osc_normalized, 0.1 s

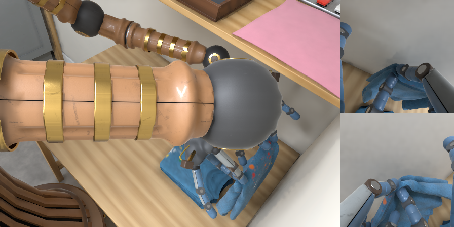R 700 -237 1092, 59 -72 -36, 7 49 -87, 1, tips 0 -8 180, 116 0 177, -2 12 179, -115 0 177. L 846 -141 1093, 40 -79 -46, 4 -49 87, 2, tips 0 11 179, 116 0 177, 0 -11 178, -116 0 177. Base. Camera 379 -476 1756, 24 58 -78, 96 -28 8

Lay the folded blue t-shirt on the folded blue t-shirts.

[-0.015, 0.026, -0.022, 0.004, 0.019, -0.005, 1.00, 0.000, 0.000, 0.000, 0.000, 0.000, 0.000, 0.000, 0.000, 0.000, 0.000, 0.000, 0.000, -0.017, 0.028, -0.026, 0.017, 0.006, 0.000, 1.00, 0.000, 0.000, 0.000, 0.000, 0.000, 0.000, 0.000, 0.000, 0.000, 0.000, 0.000, 0.000, 0.000, 0.000, 0.000]
